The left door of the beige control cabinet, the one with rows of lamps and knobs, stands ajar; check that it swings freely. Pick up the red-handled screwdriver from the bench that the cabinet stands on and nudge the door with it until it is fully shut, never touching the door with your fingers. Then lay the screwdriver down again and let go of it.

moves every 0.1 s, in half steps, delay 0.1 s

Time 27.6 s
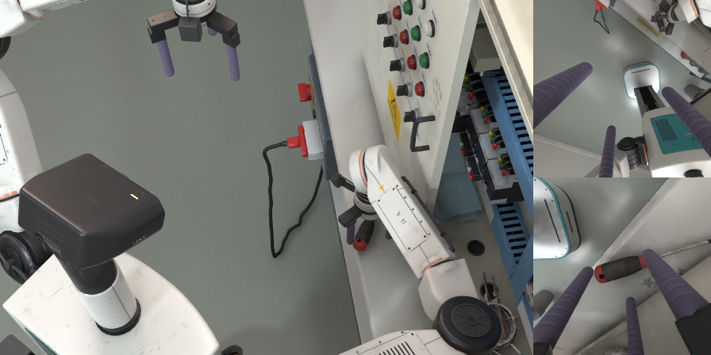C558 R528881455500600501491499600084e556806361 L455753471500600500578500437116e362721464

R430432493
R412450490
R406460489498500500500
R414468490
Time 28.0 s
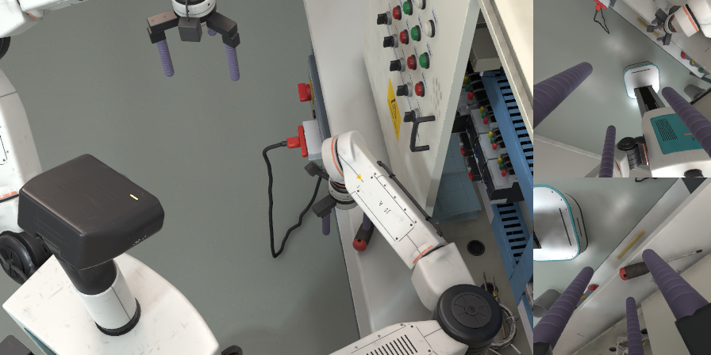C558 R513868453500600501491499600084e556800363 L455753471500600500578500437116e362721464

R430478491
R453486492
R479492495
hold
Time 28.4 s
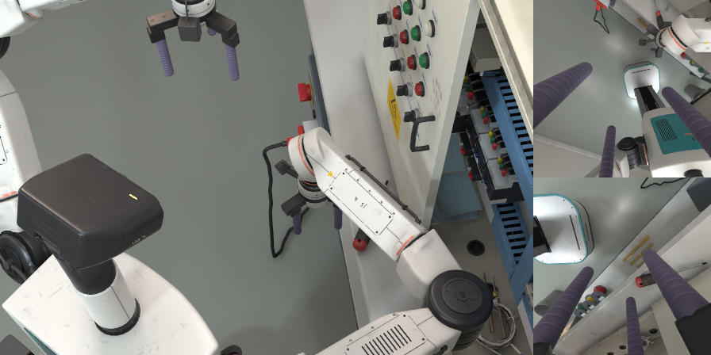C558 R500864452500600500491500600084e553799369 L454753471500600500578500437116e362721464

hold
hold
hold
hold
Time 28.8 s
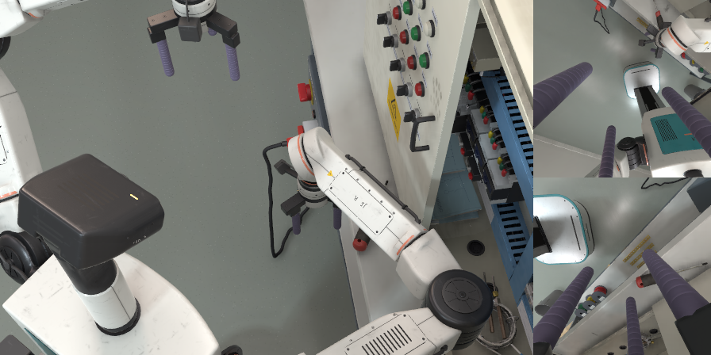C558 R500864452500600500491500600084e553798369 L455753471500600500578500437116e362721464

hold
hold
hold
hold
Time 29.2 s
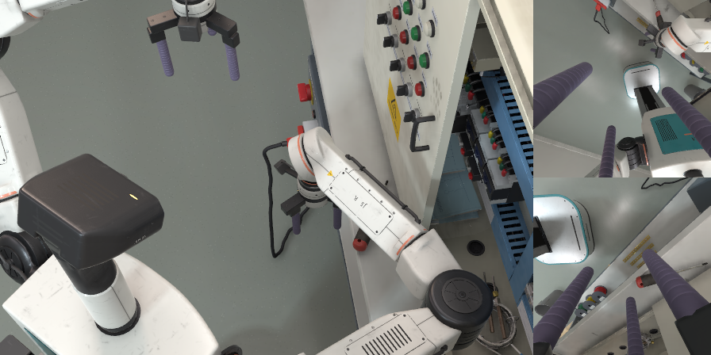C558 R500864452500600500491500600084e553798369 L455753471500600500578500437116e362721464

hold
hold
hold
hold
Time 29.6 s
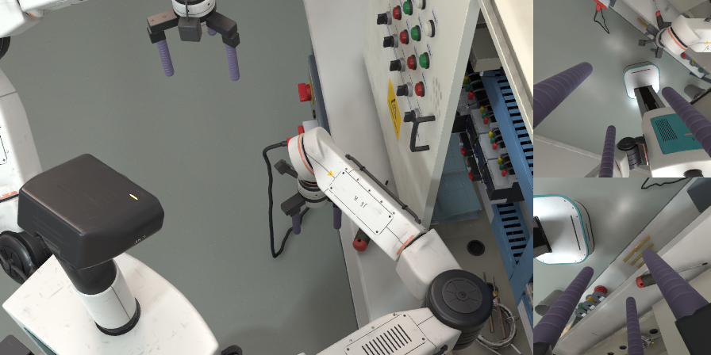C558 R500864452500600500491500600084e553798369 L455753471500600500578500437116e362721464

done
